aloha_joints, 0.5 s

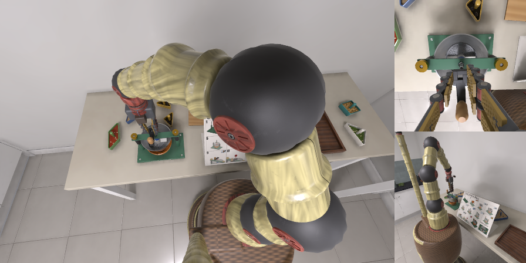R joints -46 3 27 98 0 52 -139, 391 371 230, 0 0 -100, 8 -100 0, 25. Torso joints 262. Camera 38 192 873, 46 -3 -89, -5 -100 0
[-0.798, 0.050, 0.472, 1.704, 0.000, 0.907, -2.423, 0.19, 0.262]

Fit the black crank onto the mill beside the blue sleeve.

[-0.786, 0.077, 0.491, 1.699, -0.006, 0.866, -2.421, 0.00, 0.262]
